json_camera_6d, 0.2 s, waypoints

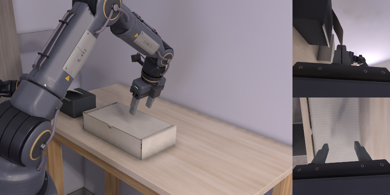R -17 33 1274, -25 76 60, 70 -29 65, 66. L -353 -33 1462, 99 0 11, 3 -94 -35, 0. Base. Camera 598, 2 -94 -35
{"right": {"position": [-0.017, 0.033, 1.274], "rotation": [-0.667, -0.588, 0.457, 0.701, -0.288, 0.652], "gripper": 0.066}, "left": {"position": [-0.353, -0.033, 1.462], "rotation": [-0.102, -0.349, 0.932, 0.033, -0.937, -0.347], "gripper": 0.000}, "base": [0.000, 0.000, 0.000]}

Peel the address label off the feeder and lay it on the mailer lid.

{"right": {"position": [0.011, 0.020, 1.294], "rotation": [-0.700, -0.592, 0.400, 0.693, -0.427, 0.581], "gripper": 0.026}, "left": {"position": [-0.343, -0.051, 1.441], "rotation": [-0.100, -0.350, 0.931, 0.032, -0.937, -0.349], "gripper": 0.000}, "base": [0.000, 0.000, 0.000]}
